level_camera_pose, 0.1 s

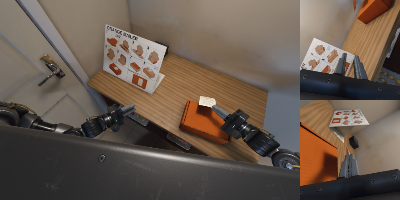R 308 521 254, -57 18 80, 14 -94 31, 0. L -90 571 281, 79 19 58, 2 94 -35, 19. Base. Head 8 60. Camera 1482, 0 87 50, 100 0 0
R577630313443518580514406531000 L477643320579519558502594465019 B500500500 E500500

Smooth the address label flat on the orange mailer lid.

R572630317439518577513406532000 L478643320 B500500478 E499500
